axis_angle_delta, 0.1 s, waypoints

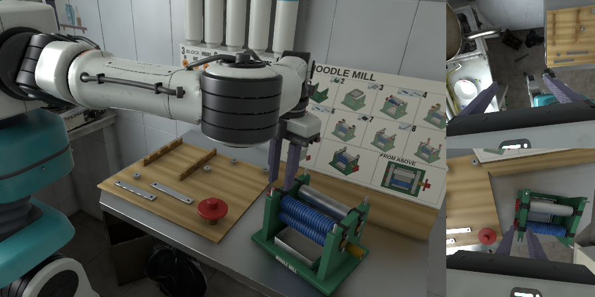R 350 -523 171, 0 -1 -100, -32 -95 0, 33. L 331 230 406, 0 0 -100, 0 -100 0, 128. Base. Camera -250 -695 578, 77 42 -47, 49 -87 2

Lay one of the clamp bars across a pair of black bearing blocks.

right position: 0.8 2.7 1.0; rotation: 0.01 0.01 -1.00 6.1; gripper: 3.6
left position: 0.0 0.1 0.0
base: 0.0 0.0 0.0
